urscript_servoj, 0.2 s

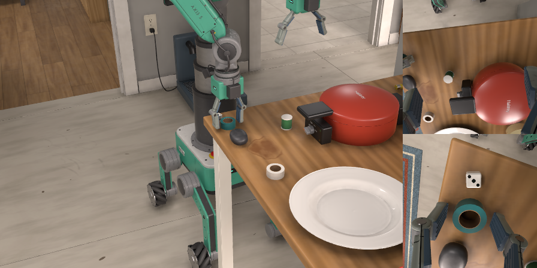R joints 118 12 28 106 -64 -34 65, 466 -184 17, 0 0 -100, 2 100 0, 58. L joints 142 -10 32 95 -16 -49 42, 473 36 209, 0 0 -100, 0 100 0, 116. Torso joints 260. Camera 1589 -755 750, -78 34 -52, 43 90 -5
servoj([2.0638, 0.2101, 0.4955, 1.8505, -1.1246, -0.5994, 1.1347]) # right
rq_move(127) # right
servoj([2.4860, -0.1707, 0.5504, 1.6643, -0.2786, -0.8480, 0.7261]) # left
rq_move(0) # left
set_torso([0.260])

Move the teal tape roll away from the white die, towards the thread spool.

servoj([2.0640, 0.2119, 0.4951, 1.8511, -1.1241, -0.5985, 1.1330]) # right
rq_move(193) # right
